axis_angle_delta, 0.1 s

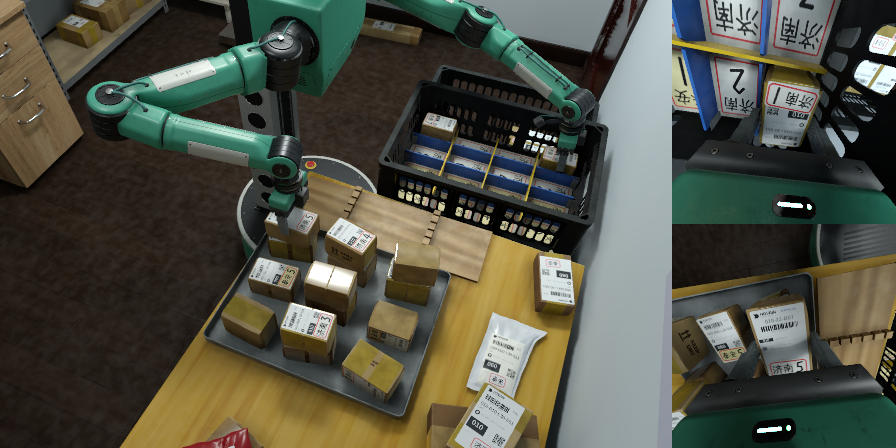R 212 -508 888, 0 1 -100, 0 100 1, 73. L 819 123 736, 13 4 -99, 0 100 4, 68. Base. Camera 628 -1222 1916, -24 57 -79, 92 38 0

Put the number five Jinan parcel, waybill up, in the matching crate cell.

right position: 0.1 0.0 0.0; gripper: 6.9
left position: 0.0 0.0 0.0; rotation: 0.81 -0.45 -0.39 0.1
base: 0.0 0.0 0.0
